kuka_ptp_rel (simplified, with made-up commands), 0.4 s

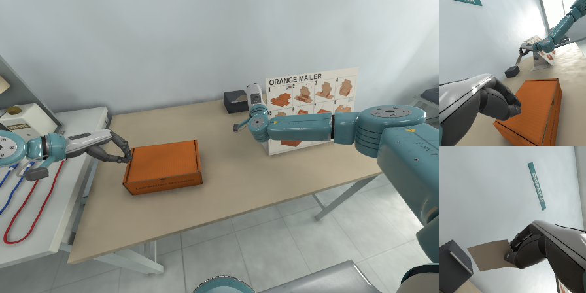R joints 87 40 -104 86 -27 -72 106, 719 -301 180, 80 -38 -46, 50 0 86, 0, tips 16 40 124, 21 52 125, 4 50 125. L joints 92 64 -93 105 117 -31 -18, 517 176 150, -2 -43 -90, -70 65 -29, 0, tips 15 -41 124, 22 -51 125, 5 -49 125. Torso joints 260. Base. Head -14 47. Camera 162 -19 514, 66 -17 -73, -25 -97 0

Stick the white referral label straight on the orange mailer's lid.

R: PTP_REL {A1 0.18, A2 0.48, A3 0.02, A4 1.11, A5 -0.05, A6 -0.58, A7 -0.31}
L: PTP_REL {A1 0.25, A2 0.58, A3 -0.11, A4 0.89, A5 -0.40, A6 0.21, A7 0.46}
SET_base({forward -21.3, left 0.2, turn_left 0.04})
